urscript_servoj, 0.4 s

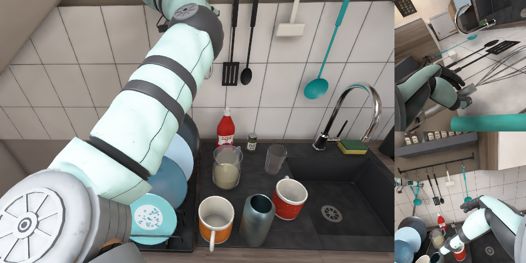R joints 64 54 -20 110 -104 72 -138, 434 -62 515, -24 82 -53, 93 34 11, 81, tips 13 -10 103, 18 89 104, 3 90 105. L joints 112 36 106 58 106 97 -2, 593 595 535, 74 53 -42, -58 82 1, 25, tips 13 -20 104, 18 -58 105, 4 -58 105. Torso joints 371. Camera 65 64 648, 53 59 -61, 73 -68 -2
servoj([1.1157, 0.9444, -0.3426, 1.9224, -1.8098, 1.2607, -2.4034]) # right
rq_move(0) # right
set_thumb([0.013, -0.010, 0.103]) # right
set_index([0.018, 0.089, 0.104]) # right
set_middle([0.003, 0.090, 0.105]) # right
servoj([1.9473, 0.6335, 1.8477, 1.0207, 1.8452, 1.6850, -0.0276]) # left
rq_move(175) # left
set_thumb([0.013, -0.020, 0.104]) # left
set_index([0.018, -0.058, 0.105]) # left
set_middle([0.004, -0.058, 0.105]) # left
set_torso([0.371])

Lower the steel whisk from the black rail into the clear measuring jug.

servoj([1.9481, 0.6317, 1.8477, 1.0242, 1.8457, 1.6852, -0.0301]) # left
rq_move(197) # left
set_thumb([0.013, -0.024, 0.105]) # left
set_index([0.018, -0.053, 0.105]) # left
set_middle([0.004, -0.053, 0.105]) # left
